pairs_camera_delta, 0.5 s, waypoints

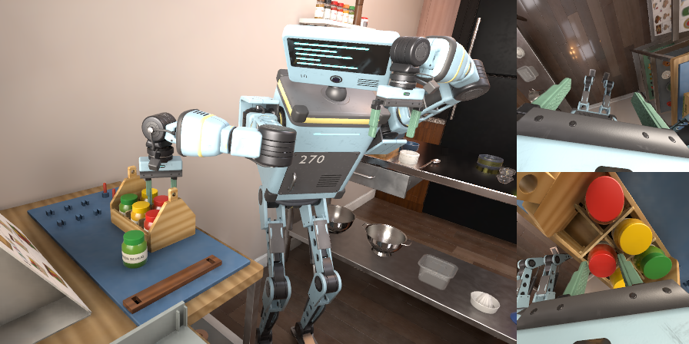R -274 76 979, -7 94 34, -95 4 -32, 52. L 360 -107 932, -8 93 35, -96 2 -27, 110. Base. Camera 529, 8 -93 -35

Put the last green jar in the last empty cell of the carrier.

R: position x=-13 y=-40 z=-27 rotation rx=-0.1 ry=+0.0 rz=-0.1 grip=+12 | L: position x=+0 y=+0 z=+0 rotation rx=+0.1 ry=+0.1 rz=-0.1 | base forward=+0 left=+0 turn_left=+0.0
